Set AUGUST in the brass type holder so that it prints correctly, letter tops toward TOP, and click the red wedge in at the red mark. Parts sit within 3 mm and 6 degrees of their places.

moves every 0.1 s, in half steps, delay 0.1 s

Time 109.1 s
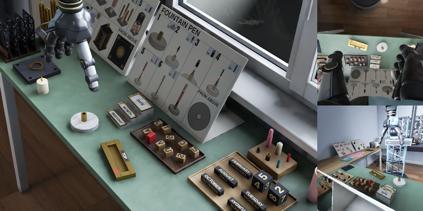C537 R449697549500600500438500578152t500408676i530590678m500590678r470590678e392564471

hold
Ri500503499r500503499
Ri500513494r500513494
Ri500520490r500520490
Ri500527483r500527483
Ri500521485r500521485
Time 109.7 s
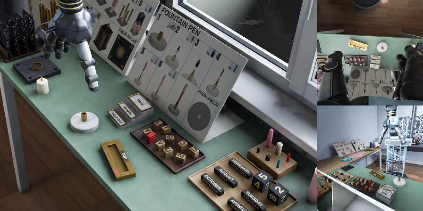C537 R449697549500600500438500578152t500407676i530610668m500590678r470610668e392564471

Ri500514489r500514489
Ri500507494r500507494
hold
hold
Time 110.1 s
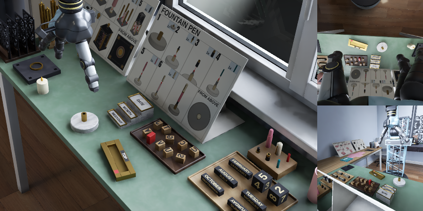C537 R449697549500600500438500578152t500407676i530624657m500590678r470624657e392564471

R503496501503498501500t500504500m500497500
R507490502506496504500t500507500m500493500
R521496508506488504500t500510500m500490500
R541512516503480503500t500510499m500490499
R557534525501468502500t500509499m500490499
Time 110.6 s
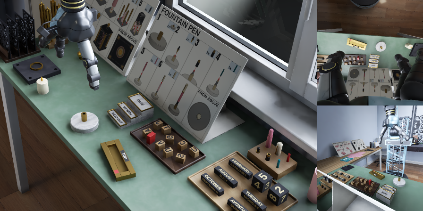C537 R452696551498600503434496575141t500416676i530624657m500581679r470624657e396566471

R569550530500456500500t500508500m500490500
R573558529500444500500t500507500m500490500
R573562529500438500500t500506500m500489500
R575562528502434499500t500507500m500489500
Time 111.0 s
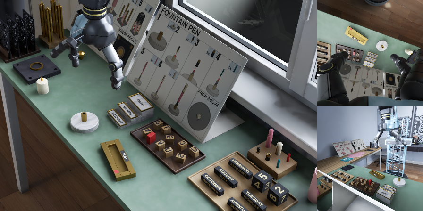C537 R465706557496600502413496549119t500426676i530624657m500568678r470624657e413576477

R573562529502432499500t500507500m500489500
R573562529501434497500t500508499m500489500
R573564529501436497500t500509500m500489500
R572562527502438499500t500509500m500489500
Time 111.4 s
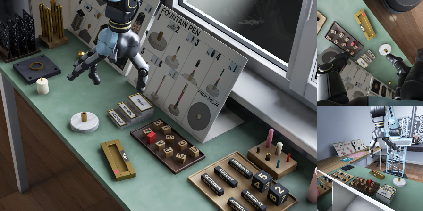C537 R480719562496600500400496504097t500434676i530624657m500554678r470624657e430590482

R573562524502444499500t500509500m500488500
R570560525501454497500t500509500m500488500
R563554524501464497500t500509500m500488500
R558550523501478497500t500509500m500488500
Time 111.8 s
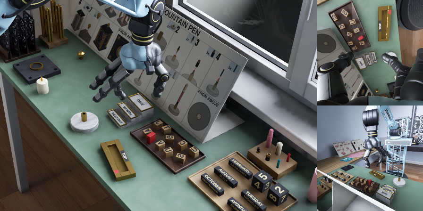C537 R494731567496600498406495467073t500444676i530624657m500540678r470624657e443605485

R559552520t500510500m500488500
R563558524t500511500m500495500
R565564525t500511500m500495500
R556568522t500512500
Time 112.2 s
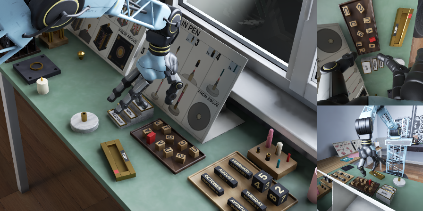C537 R507742572496600498408495461051t500455676i530624657m500529678r470624657e451620491

R541568516t500512500
R524556509501500497500t500508500
R512540504t500507498i500497502m500488497r500497502
R503522501t500502500i500501500m500500501r500501500
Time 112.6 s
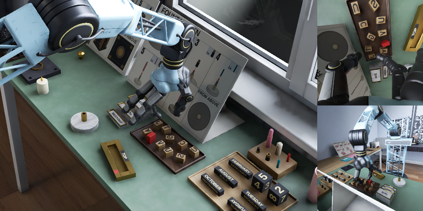C537 R514755575496600498408495461036t500466676i530624657m500526678r470624657e455632495

Rt500504500m500502501
hold
hold
hold
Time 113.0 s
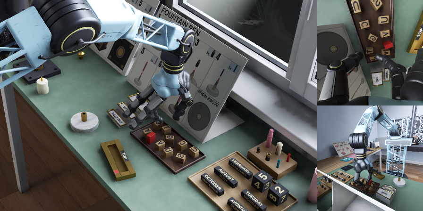C537 R514757575497600499408496461032t500471676i530625656m500526678r470625656e455632495

R498506501
R496514501500498500500
R496522499
R496528499500498500500
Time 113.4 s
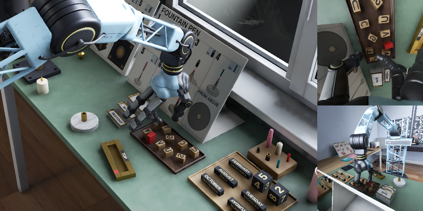C537 R514759575497600498408496460031t500471676i530625656m500526678r470625656e455633495

R497528499
R498524501
R500514500
R500510500
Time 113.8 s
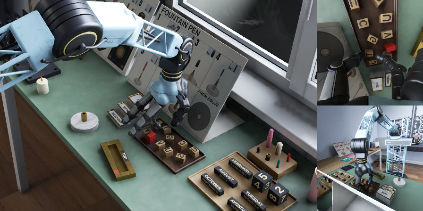C537 R514764575497600498408496460031t500471676i530625656m500526678r470625656e456636496

R495510497
R490510495
R485508494
R487506494
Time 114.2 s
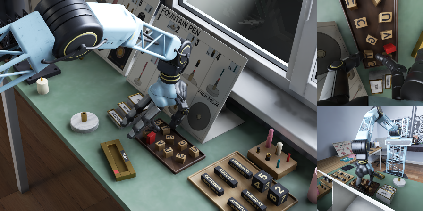C537 R512766574497600499408496460031t500471676i530625656m500526678r470625656e456635496

R492504496
R495502497
hold
hold
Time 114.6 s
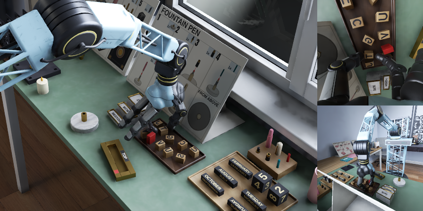C537 R510767574497600499408496460031t500471676i530625656m500526678r470625656e456635496

hold
Rt500506500m500495500
hold
hold
Rt500503500
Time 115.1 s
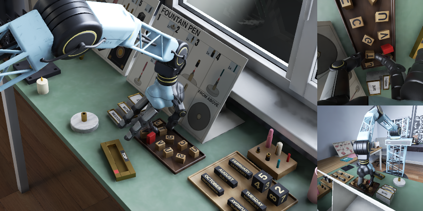C537 R511766574497600498408496460023t500476676i530625656m500523679r470625656e456635496

Rt500504500m500496499
Rt500505499m500494498
Rt500506499m500492497
Rt500507499m500491497
Rt500507498m500490496
Rm500488496
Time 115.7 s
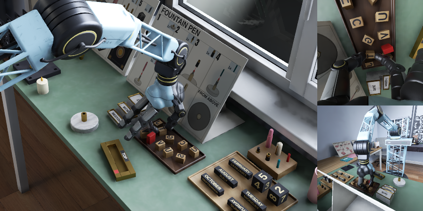C537 R511766574497600499408496460021t500477677i530625656m500522678r470625656e456635496

hold
hold
R499490498
R497474499
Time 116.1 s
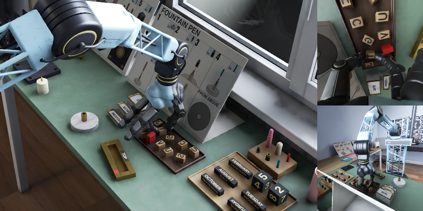C537 R511766574497600498408496460021t500477676i530625656m500522678r470625656e456634495

R487450494500502500500
R473434488
R449428473500504500500
R428432461500506500500
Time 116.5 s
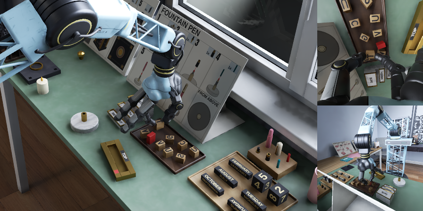C537 R505755571497600499408497461021t500477676i530625656m500522678r470625656e452623492

R410444450499508503500
R401456444499506503500
R401472444499506503500
R410486445499506503500
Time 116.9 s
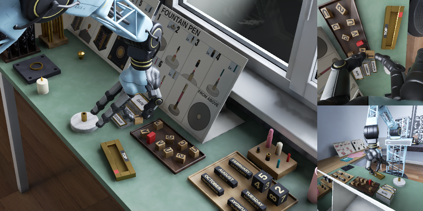C537 R487745560497600499406497466021t500477676i530625656m500522678r470625656e443603484

R427508457499504503500
R444526466499502503500
R463542478
R479548488
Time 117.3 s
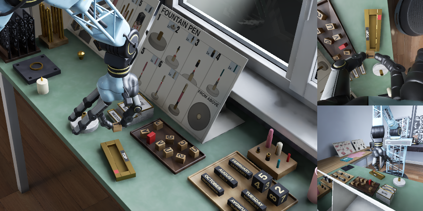C537 R475749553497600499405497468021t500477676i530625656m500522678r470625656e439598482

R492542494
R497530497
R499514498
R500504500
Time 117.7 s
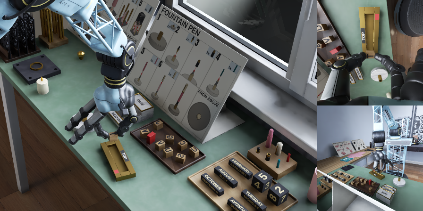C537 R474756552496600499405496468021t500477676i530625656m500522678r470625656e441601484

hold
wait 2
R501504497
R503510495
R502520493500498500500
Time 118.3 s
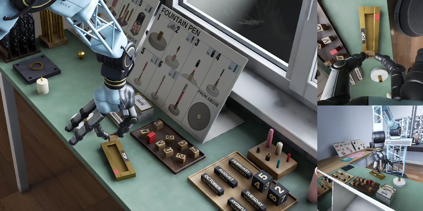C537 R474757552496600499405496468021t500477676i530625656m500522678r470625656e441602484

R501524496
R499528498
R500526500
R500520500
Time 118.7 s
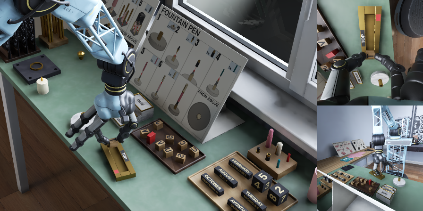C537 R474762552496600499406496467021t500477676i530625656m500522678r470625656e443605485

R500512500
R498506501
R499504503
R497502505
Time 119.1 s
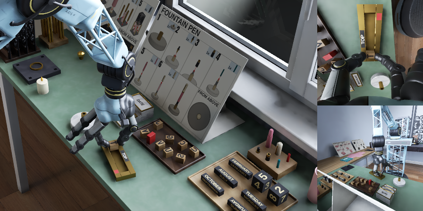C537 R474764552496600499406496467021t500477676i530625656m500522678r470625656e444606486

R496500508
hold
R499500504
R501500502
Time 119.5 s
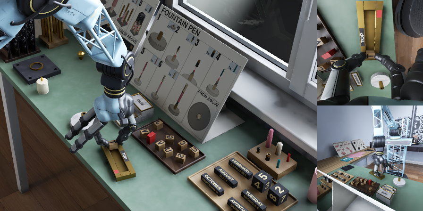C537 R473764553496600499406496467021t500477676i530625656m500522678r470625656e444606487

hold
hold
hold
R498502501
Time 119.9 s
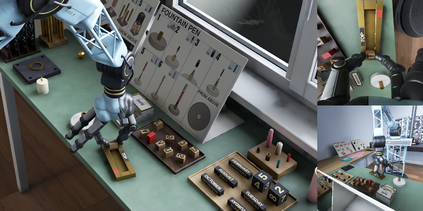C537 R473764553496600499406496467021t500477676i530625656m500522678r470625656e444606487

R499504503
R499506504
R499504504e495500510
hold
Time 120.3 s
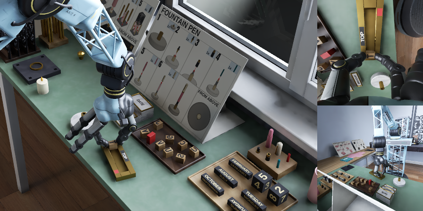C537 R473765554496600499406496467021t500478676i530625656m500522678r470625656e443607488

Rt500499499m500497500
Rm500496500
Rt500499498m500495499
Rt500501499m500493498
